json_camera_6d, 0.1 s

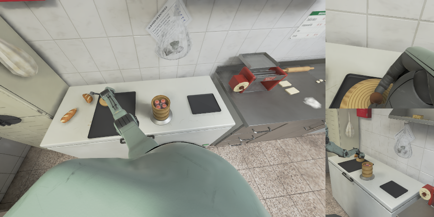R -509 -101 979, -50 45 74, 5 -84 54, 8, tips 20 35 149, 21 74 150, 8 52 87, -13 48 77. Base. Head 26 56. Camera 807, 0 -56 -83
{"arm": {"position": [-0.509, -0.101, 0.979], "rotation": [-0.864, -0.309, -0.397, 0.051, -0.839, 0.541], "gripper": 0.008, "thumb": [0.020, 0.035, 0.149], "index": [0.021, 0.074, 0.150], "middle": [0.008, 0.052, 0.087], "ring": [-0.013, 0.048, 0.077]}, "base": [0.000, 0.000, 0.000], "head": [0.454, 0.975]}

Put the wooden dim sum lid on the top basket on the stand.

{"arm": {"position": [-0.509, -0.105, 0.973], "rotation": [-0.864, -0.309, -0.398, 0.051, -0.839, 0.541], "gripper": 0.000, "thumb": [0.021, 0.046, 0.146], "index": [0.022, 0.065, 0.147], "middle": [0.008, 0.052, 0.083], "ring": [-0.013, 0.048, 0.074]}, "base": [0.000, 0.000, 0.000], "head": [0.454, 0.975]}
